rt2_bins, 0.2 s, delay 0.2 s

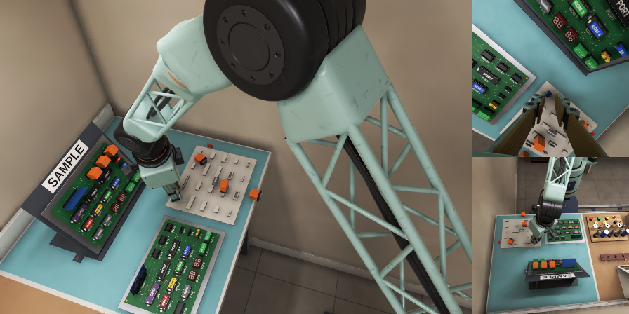R 746 -318 58, 1 -19 -98, 57 -81 16, 27. Camera 388 162 907, 20 -60 -77, -95 -31 -1

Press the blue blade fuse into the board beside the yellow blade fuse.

0 128 129 129 119 116 91 216
